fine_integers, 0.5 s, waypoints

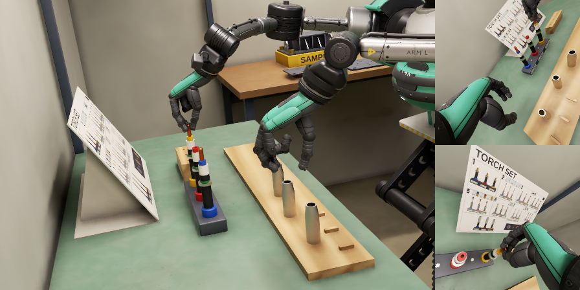R 646 -87 169, 0 1 -100, 83 -56 0, 0, tips 13 40 124, 24 54 125, 6 51 124, -10 41 57, -21 41 51. L 523 289 180, 0 1 -100, -87 50 1, 34, tips 15 -22 124, 24 -71 125, 6 -71 125, -10 -40 66, -21 -39 59. Base. Camera 774 1107 519, -15 -93 -32, -97 20 -12
64586,-8697,16935,-27706,-14696,-99,0,1323,3994,12355,2440,5381,12514,590,5051,12356,-1022,4122,5680,-2141,4097,5136,52253,28869,18023,-15754,27143,127,3397,1533,-2240,12428,2364,-7147,12534,644,-7128,12509,-977,-4011,6577,-2119,-3891,5912,0,0,0

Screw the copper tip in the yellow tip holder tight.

64830,-8625,16952,-31048,-4776,-18,0,1590,4384,12204,2329,5291,12402,588,5354,12361,-995,4147,5955,-2124,4031,5364,52313,28788,17918,-15759,27153,127,3413,1544,-2219,12430,2363,-7153,12532,642,-7135,12506,-963,-4073,6527,-2151,-3893,5859,7,-6,-8
